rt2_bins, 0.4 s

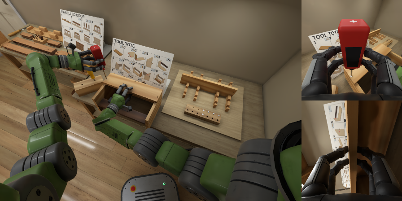R 618 53 929, 85 -51 -13, -11 6 -99, 9, tips 19 -12 146, 18 13 145, -18 13 145, -18 -12 145. L 711 180 1076, 34 -88 -33, -93 -36 1, 35, tips 19 25 146, 18 -25 145, -18 -24 144, -18 26 146. Base. Camera 99 -8 1561, 55 -7 -83, -13 -99 0

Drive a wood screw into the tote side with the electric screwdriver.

0 128 128 128 128 128 128 255 128 128 128 128 128 128 128 128 128 128 128 128 128 128 127 128 128 128 215 128 128 128 128 128 128 128 128 128 128 128 128 128 128 128
